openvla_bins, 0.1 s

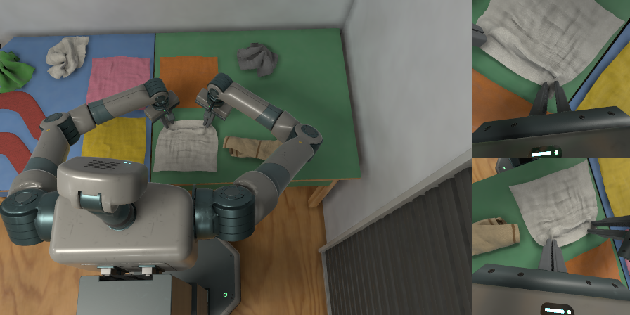R -114 -135 1615, -24 41 88, -84 -54 2, 2. L -274 -139 1667, 1 36 93, -75 62 -23, 17. Base. Camera 2357, 1 -34 -94

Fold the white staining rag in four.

128 128 128 128 128 128 0 128 128 128 128 128 128 34 128 128 128
